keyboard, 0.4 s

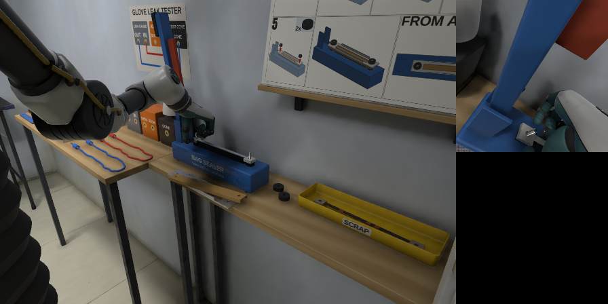R -98 351 856, 0 100 0, 75 0 66, 19, tips 17 23 106, 17 70 107, 6 44 74, -10 40 65, -22 40 58. Base. Camera 424, -1 41 91, 100 3 0

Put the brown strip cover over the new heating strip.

> r29 middle 0 0 1 little 1 0 1
